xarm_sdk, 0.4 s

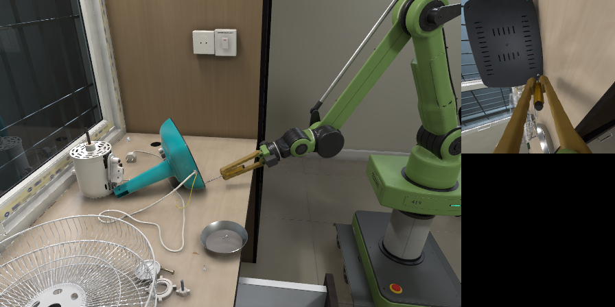R 336 -784 50, 29 -89 -36, -27 29 -92, 8. Camera 1252 -644 606, -88 -12 -46, -13 99 0
arm.set_servo_cartesian([336.2, -783.9, 50.4, -111.6, -9.1, -158.3])
arm.set_gripper_position(68)

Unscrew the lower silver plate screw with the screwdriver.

arm.set_servo_cartesian([338.6, -783.8, 51.9, -124.3, -50.2, -134.0])
arm.set_gripper_position(0)
